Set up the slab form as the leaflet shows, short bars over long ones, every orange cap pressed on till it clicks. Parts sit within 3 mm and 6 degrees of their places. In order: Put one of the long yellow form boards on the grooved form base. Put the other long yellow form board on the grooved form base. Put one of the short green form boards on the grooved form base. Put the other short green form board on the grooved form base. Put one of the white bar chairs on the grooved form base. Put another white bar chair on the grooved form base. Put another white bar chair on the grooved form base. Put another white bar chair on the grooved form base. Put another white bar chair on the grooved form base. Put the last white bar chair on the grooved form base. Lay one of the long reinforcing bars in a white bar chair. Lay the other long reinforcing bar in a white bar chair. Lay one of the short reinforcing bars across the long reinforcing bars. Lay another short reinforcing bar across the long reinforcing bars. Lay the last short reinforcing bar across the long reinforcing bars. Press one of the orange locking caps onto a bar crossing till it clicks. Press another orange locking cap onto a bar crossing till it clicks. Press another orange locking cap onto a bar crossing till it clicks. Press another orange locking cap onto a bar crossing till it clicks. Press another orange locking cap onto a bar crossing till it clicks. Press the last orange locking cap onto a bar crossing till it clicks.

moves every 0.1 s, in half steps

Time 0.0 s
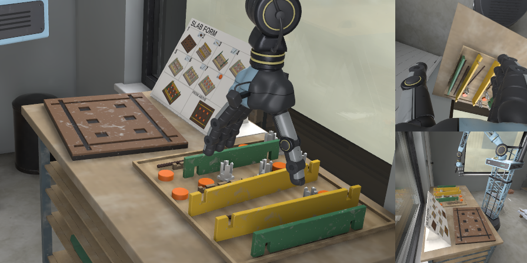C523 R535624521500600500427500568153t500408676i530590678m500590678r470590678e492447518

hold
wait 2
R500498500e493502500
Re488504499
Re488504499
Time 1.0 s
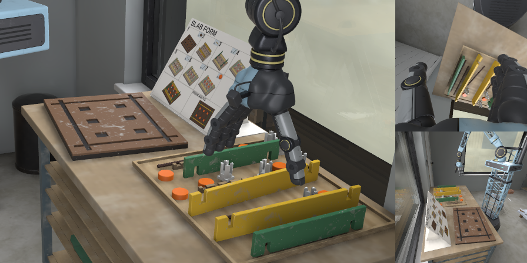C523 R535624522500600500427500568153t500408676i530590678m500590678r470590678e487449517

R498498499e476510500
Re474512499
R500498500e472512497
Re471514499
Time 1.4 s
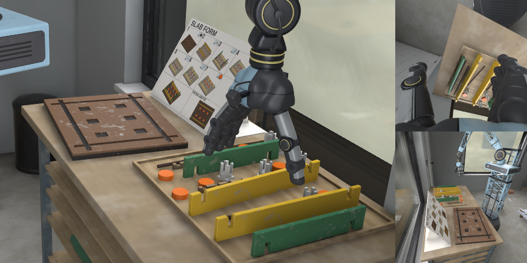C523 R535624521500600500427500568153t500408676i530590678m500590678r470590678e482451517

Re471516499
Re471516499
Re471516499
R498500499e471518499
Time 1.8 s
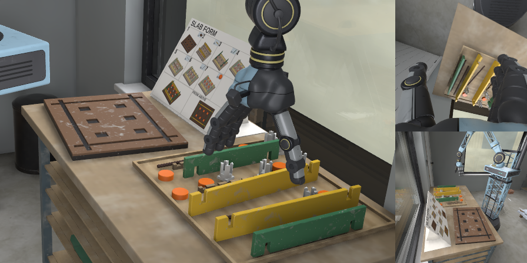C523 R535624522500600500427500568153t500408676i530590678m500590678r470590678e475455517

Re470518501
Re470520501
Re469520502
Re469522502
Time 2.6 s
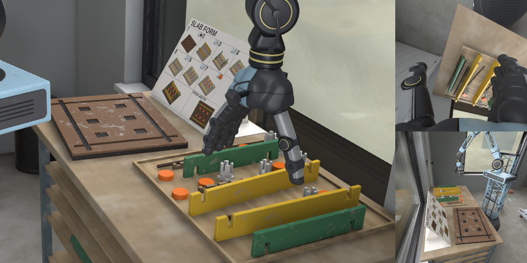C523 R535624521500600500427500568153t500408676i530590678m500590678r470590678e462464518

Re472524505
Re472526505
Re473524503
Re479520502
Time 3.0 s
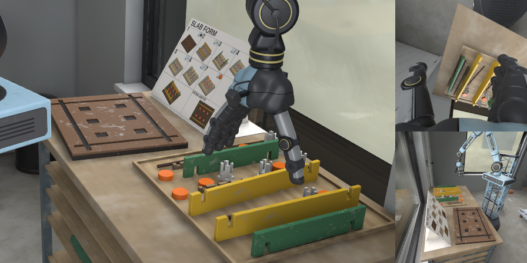C523 R535624522500600501427500568153t500408676i530590678m500590678r470590678e456469518

Re486516502
Re489514502
R498502499
Re494508501
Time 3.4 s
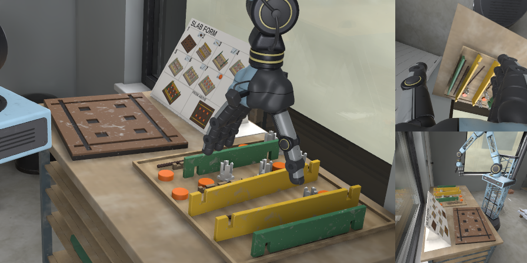C523 R535624521500600501427500568153t500408676i530590678m500590678r470590678e453472519

R500502500
hold
hold
hold
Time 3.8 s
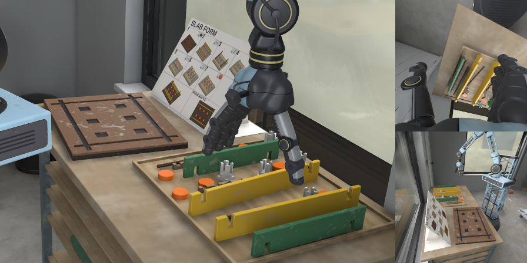C523 R535624521500600501427500568153t500408676i530590678m500590678r470590678e453473519

R502514514500504500500t500502500i500498500m500498500r500498500
R505528531500508503500t500505500i500495500m500495500r500495500
R508544547502512504500t500508500i500492500m500492500r500492500
R510556559505516503500t500510500i500490500m500490500r500490500
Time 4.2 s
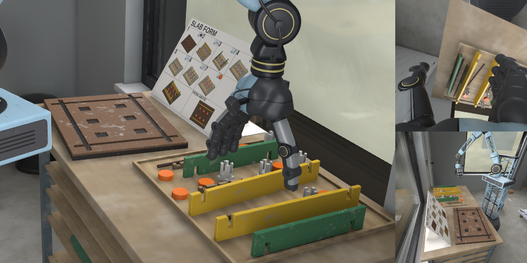C523 R536631529498600502432497573145t500414676i530583679m500583679r470583679e458475521

R510562569505518503500t500510499i500490499m500490499r500490499
R512564573505518503500t500509499i500490499m500490499r500490499
R511566574505518503500t500507500i500490500m500490500r500490500
R510566571506518502500t500506500i500490500m500490500r500490500
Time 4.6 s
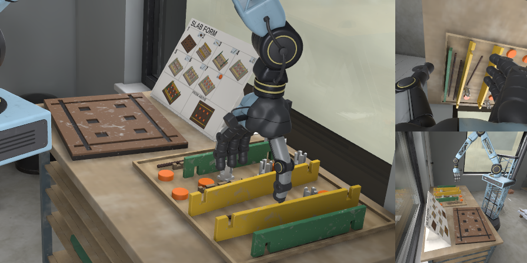C523 R538645545495600505443493582122t500425676i530570678m500570678r470570678e471483526

R509560566506518502500t500507500i500489500m500489500r500489500
R510552559506516502500t500507500i500489500m500489500r500489500
R507538542504510501500t500508499i500489500m500489500r500489500
R503524527502506501500t500508499i500489500m500489500r500489500
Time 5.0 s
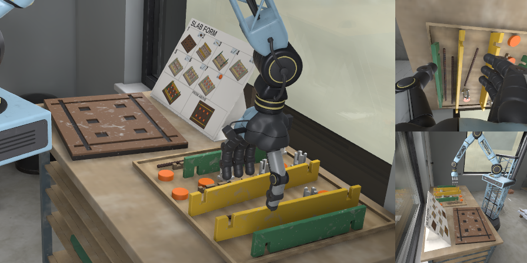C523 R540656556494599509452490587100t500433676i530556678m500556678r470556678e480490531

R501510513t500509500i500488500m500488500r500488500
R501504506503502500500t500510500i500488500m500488500r500488500
Rt500510500i500488500m500488500r500488500
Rt500511500i500488500m500489500r500489500
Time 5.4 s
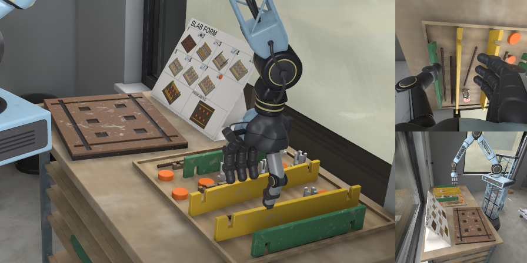C523 R540656557494599510453489588076t500443676i530542678m500542678r470542678e482491531

R499500502t500510500i500489500m500489500r500489500
Rt500510500i500489500m500488500r500488500
Rt500511500i500488500m500488500r500488500
Rt500512500i500489500m500489500r500489500
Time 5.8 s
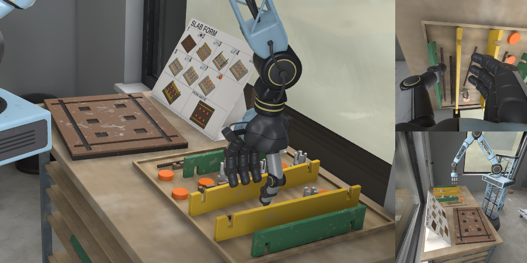C523 R540657557494599510453489587050t500455676i530528678m500528678r470528678e482491531

Rt500512500i500495500m500495500r500495500
Rt500512500i500496500m500496500r500496500
Rt500512500
Ri500499500m500499500r500499500
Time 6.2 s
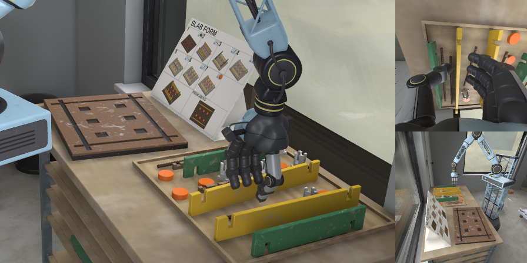C523 R540657557495599510453489587031t500469676i530523678m500523678r470523678e482491531

Rt500509497i500494498m500494498r500494498
Rt500501500i500499500m500499500r500499500
R508504503t500503500
R522508511t500508498i500497499m500497499r500497499
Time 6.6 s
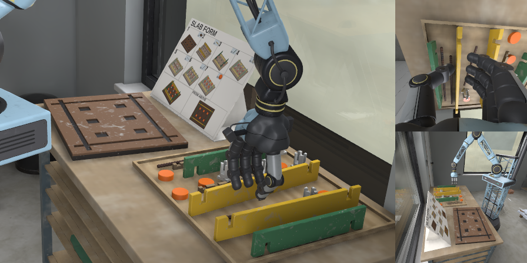C523 R541657557495599510453489587025t500473675i530521678m500521678r470521678e482492531

R538514520t500519493i500491497m500491497r500491497
R549520528t500500501i500502501m500502501r500502501
R557524531
R561524531i500506502m500506502r500506502
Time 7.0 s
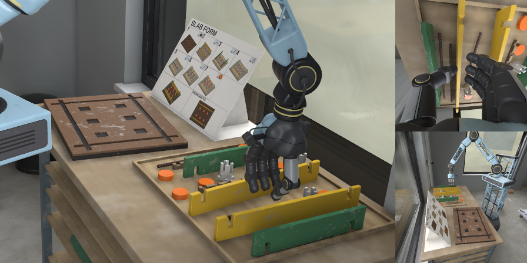C523 R552662563494599510453488587020t500478675i530521678m500521678r470521678e489499534

R558522532
R555522530
R545518523
R533514516
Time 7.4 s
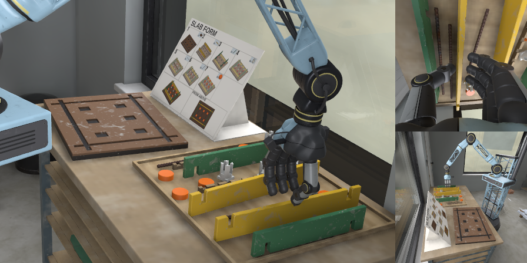C523 R563666569494599510453488587024t500475676i530522678m500522678r470522678e496507538

R519506511
R508502506
hold
hold
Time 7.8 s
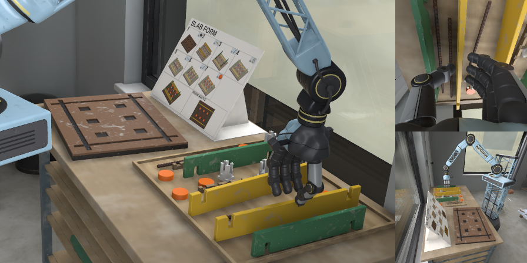C523 R565667570494599510453489587024t500475676i530522678m500522678r470522678e498509539

hold
R500500500
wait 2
R500516500
R498534499500502500500
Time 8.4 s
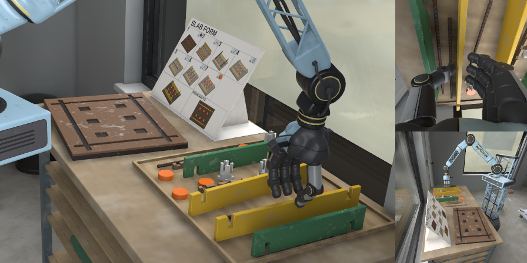C523 R565669570494599510453489587024t500475676i530522678m500522678r470522678e498510539

R499540502
R499532502
R499518502
hold
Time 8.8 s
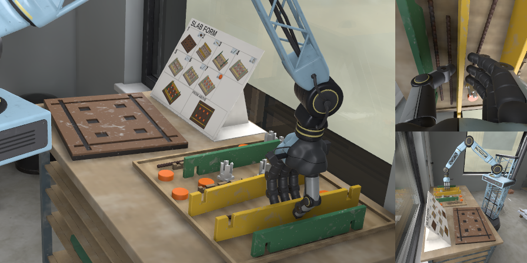C523 R565675571494599510454489588024t500475676i530522678m500522678r470522678e501514539

hold
hold
Rt500504500i500496500m500496500r500496500
Rt500505500i500494500m500495500r500495500
Rt500505500m500495500r500495500
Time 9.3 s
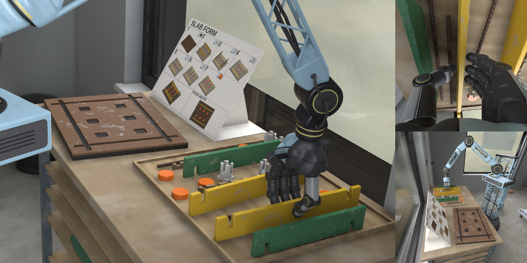C523 R565675571495599510454489588017t500479676i530518678m500519678r470519678e501514539

Rt500505500i500494500m500494500r500494500
Rt500505500i500494500m500494500r500494500
Rt500505500i500494500m500494500r500494500
Rt500501500i500499500m500498500r500499500
Rt500513494i500493497m500493497r500493497
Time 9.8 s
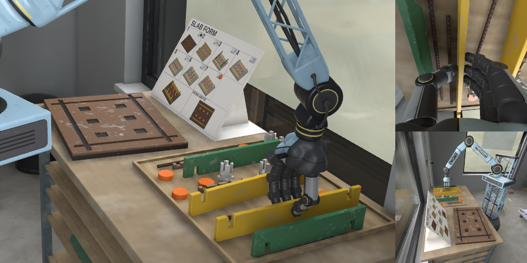C523 R565675571495599510454489588009t500482677i530514679m500514679r470514679e501514539

Rt500526487i500486494m500487494r500486494
Rt500535479i500481491m500481491r500481491
Rt500534480
Ri500481491r500481491
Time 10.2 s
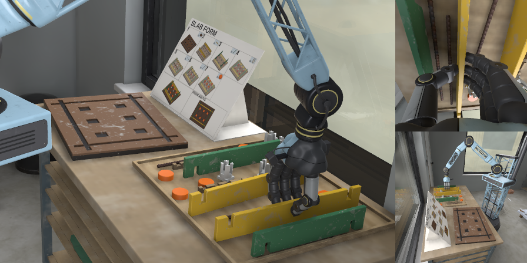C523 R565675571495599510454489588006t500484675i530513678m500513678r470513678e501514539

Rm500481491
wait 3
R498478499
R498456499
R498438499e468462504
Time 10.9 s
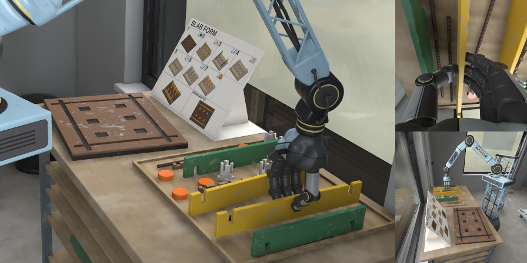C523 R565670571495599510453489588005t500484675i530512678m500513678r470513678e499511539

R497430500e465460504
R495416507
R485410511500498500500
R458436534500488500500
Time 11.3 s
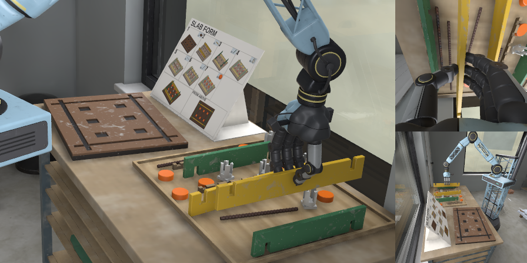C523 R563653572495599510453489588005t500484675i530512678m500513678r470513678e490501539

R435472557500478500500
R423498570499476502500
R420506571499476502500
R418510569499476502500
